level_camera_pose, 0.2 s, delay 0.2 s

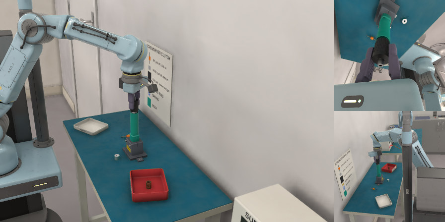R -105 467 1080, 0 100 1, -43 0 -90, 26. Base. Camera 669, 1 41 91, 100 -3 0
R474617520500600501457500410026 B500500500

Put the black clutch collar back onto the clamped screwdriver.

R474617519499600501473501404038
